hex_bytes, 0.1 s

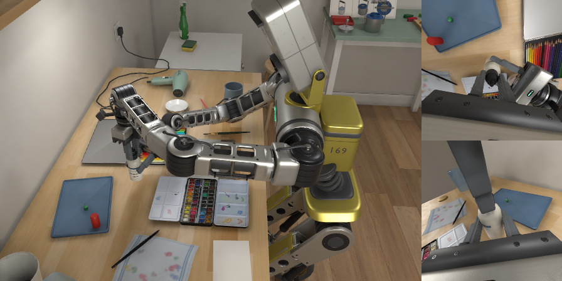R -246 843 982, -55 31 -78, -82 0 58, 41. L -246 788 983, 1 100 0, 42 0 91, 27. Base. Camera 944, 0 60 80, 100 0 0

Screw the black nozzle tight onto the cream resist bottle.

800800800800800800BAA8008008008008008099D6800800800
